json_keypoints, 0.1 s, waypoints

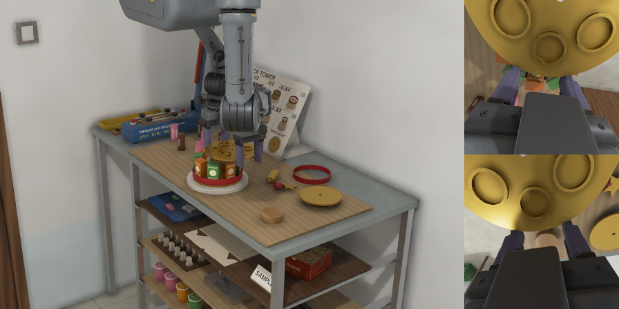R 249 -19 156, -1 -1 -100, 100 1 -1, 60. L 248 169 156, 0 1 -100, -100 -1 0, 60. Base. Camera -840 -1507 935, 52 76 -38, 83 -56 1
{"right": {"points": [249.5, -17.6, 275.6, 208.7, -19.2, 155.8, 288.9, -18.3, 155.3]}, "left": {"points": [247.5, 167.4, 275.9, 207.3, 168.7, 155.9, 287.7, 169.2, 155.9]}, "base": [0.0, 0.0, 0.000]}

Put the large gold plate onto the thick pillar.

{"right": {"points": [250.3, 34.8, 282.6, 210.2, 34.1, 162.6, 290.1, 35.1, 162.5]}, "left": {"points": [248.1, 213.8, 282.9, 208.5, 212.8, 162.8, 288.7, 213.6, 163.1]}, "base": [0.0, -0.2, 0.000]}
